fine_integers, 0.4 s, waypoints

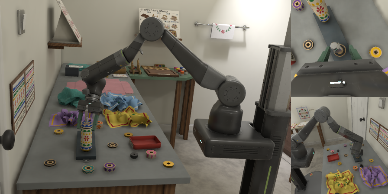R 688 -33 57, 12 53 -84, 98 -22 0, 62. Base. Camera 530 1231 592, -8 -96 -28, -100 6 8
68785,-3348,5690,-21203,-16896,-6235,6159,0,0,0

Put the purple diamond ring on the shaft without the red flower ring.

68156,-3273,18017,-21208,-16906,-6238,6159,4,1,2
